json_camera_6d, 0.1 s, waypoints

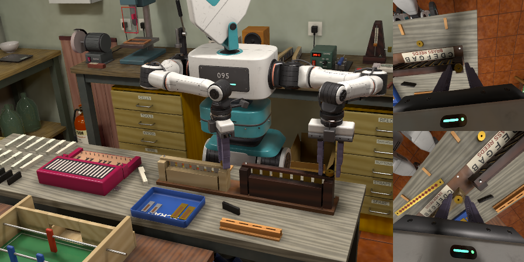R 95 106 1669, 8 91 41, 23 38 -89, 40. L 414 126 1517, 8 91 41, 92 9 -38, 41. Base. Camera 906, -8 -91 -41
{"right": {"position": [0.095, 0.106, 1.669], "rotation": [0.971, -0.163, 0.176, 0.227, 0.384, -0.895], "gripper": 0.040}, "left": {"position": [0.414, 0.126, 1.517], "rotation": [0.386, -0.404, 0.830, 0.919, 0.095, -0.382], "gripper": 0.041}, "base": [0.000, 0.000, 0.000]}

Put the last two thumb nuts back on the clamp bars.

{"right": {"position": [0.095, 0.095, 1.664], "rotation": [0.969, -0.167, 0.184, 0.236, 0.383, -0.893], "gripper": 0.040}, "left": {"position": [0.413, 0.116, 1.513], "rotation": [0.380, -0.405, 0.832, 0.922, 0.089, -0.378], "gripper": 0.041}, "base": [0.000, 0.000, 0.000]}
